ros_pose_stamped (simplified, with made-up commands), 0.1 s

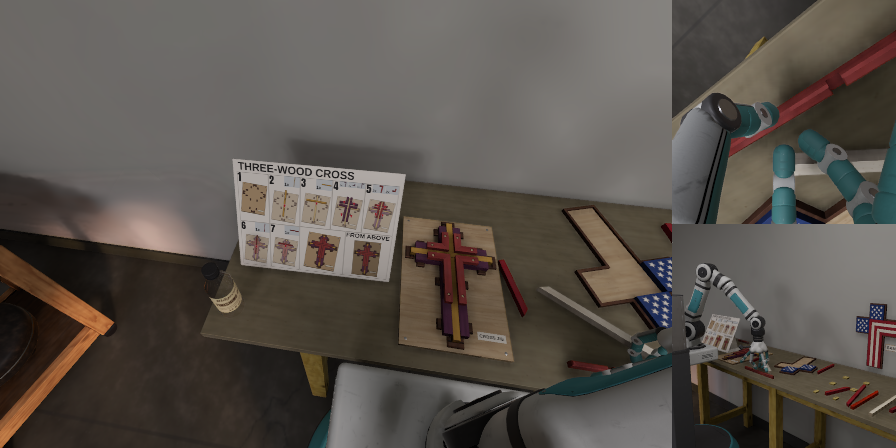R 260 -369 43, 0 0 -100, 100 -1 0, 24, tips 0 -20 147, 112 -37 129, 12 16 147, -12 16 147, -109 -35 133. Base. Camera 14 196 705, 60 9 -79, 15 -99 0
pose: {position: {x: 0.2596, y: -0.3694, z: 0.0430}, orientation: {x: 0.712, y: 0.703, z: 0.001, w: 0.001}}
gripper: {position: 0.0236}
thumb: {thumb_x: 0.0000, thumb_y: -0.0198, thumb_z: 0.1470}
index: {index_x: 0.1124, index_y: -0.0369, index_z: 0.1293}
middle: {middle_x: 0.0116, middle_y: 0.0159, middle_z: 0.1465}
ring: {ring_x: -0.0116, ring_y: 0.0161, ring_z: 0.1466}
little: {little_x: -0.1091, little_y: -0.0351, little_z: 0.1327}
base: {forward: 0.0000, left: 0.0000, turn_left: 0.000}

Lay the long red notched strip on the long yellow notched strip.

pose: {position: {x: 0.2596, y: -0.3687, z: 0.0405}, orientation: {x: 0.711, y: 0.703, z: 0.001, w: 0.001}}
gripper: {position: 0.0237}
thumb: {thumb_x: 0.0000, thumb_y: -0.0194, thumb_z: 0.1470}
index: {index_x: 0.1125, index_y: -0.0370, index_z: 0.1293}
middle: {middle_x: 0.0111, middle_y: 0.0153, middle_z: 0.1469}
ring: {ring_x: -0.0117, ring_y: 0.0163, ring_z: 0.1466}
little: {little_x: -0.1121, little_y: -0.0361, little_z: 0.1296}
base: {forward: -0.0001, left: -0.0002, turn_left: 0.000}
